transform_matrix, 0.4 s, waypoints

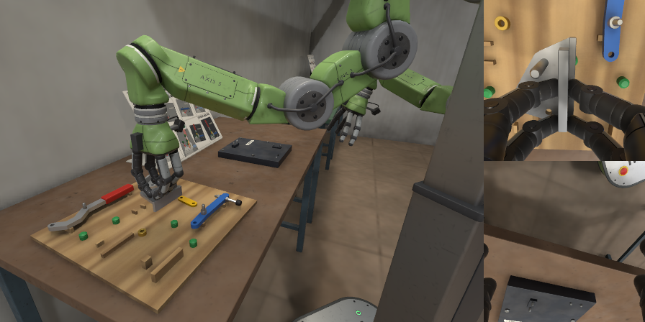R 371 -97 112, 14 31 -94, -91 42 0, 126, tips 18 -74 147, 18 74 147, -18 74 147, -18 -74 147. L 187 578 117, 0 1 -100, -78 -63 -1, 2, tips 18 7 146, 18 -10 146, -18 -10 146, -18 8 146. Base. Camera -330 617 391, 84 -38 -39, -40 -91 1
right matrix: -0.394 -0.908 0.140 0.371 -0.855 0.418 0.307 -0.097 -0.338 0.002 -0.941 0.112; gripper: 0.126; thumb: 0.018 -0.074 0.147; index: 0.018 0.074 0.147; middle: -0.018 0.074 0.147; ring: -0.018 -0.074 0.147
left matrix: 0.627 -0.779 0.002 0.187 -0.779 -0.627 0.008 0.578 -0.005 -0.007 -1.000 0.117; gripper: 0.002; thumb: 0.018 0.007 0.146; index: 0.018 -0.010 0.146; middle: -0.018 -0.010 0.146; ring: -0.018 0.008 0.146
base: 0.000 0.000 0.000

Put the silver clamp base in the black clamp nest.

right matrix: -0.395 -0.908 0.140 0.371 -0.854 0.419 0.308 -0.097 -0.338 0.002 -0.941 0.111
left matrix: 0.635 -0.772 0.019 0.326 -0.773 -0.635 0.009 0.494 0.005 -0.020 -1.000 0.118; gripper: 0.000; thumb: 0.018 -0.015 0.133; index: 0.018 0.023 0.126; middle: -0.018 0.022 0.127; ring: -0.018 -0.021 0.128
